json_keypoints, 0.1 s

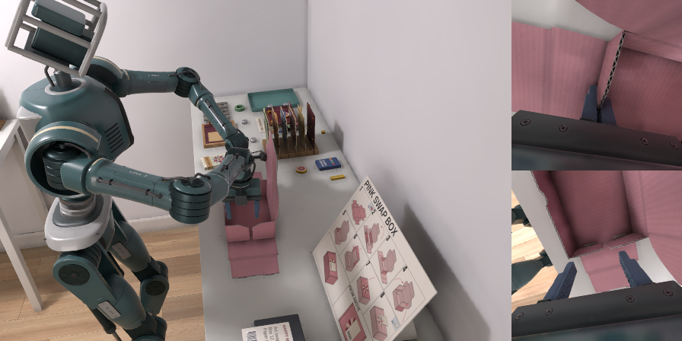R 445 -82 118, 0 11 -99, 100 -10 -1, 70. L 470 146 16, 7 0 -100, -3 -100 0, 3. Base. Camera 393 -1199 1027, 7 82 -56, 99 -12 -6
{"right": {"points": [445.3, -94.3, 236.8, 399.9, -77.3, 118.1, 489.7, -86.0, 116.9]}, "left": {"points": [462.0, 146.2, 135.3, 470.1, 134.7, 15.5, 470.8, 157.2, 15.6]}, "base": [0.0, 0.0, 0.000]}

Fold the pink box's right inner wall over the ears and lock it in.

{"right": {"points": [452.0, -128.6, 237.2, 401.7, -93.6, 123.1, 493.2, -126.4, 114.3]}, "left": {"points": [461.7, 146.5, 123.3, 470.0, 136.1, 3.6, 470.6, 156.1, 3.6]}, "base": [0.1, 0.1, 0.000]}
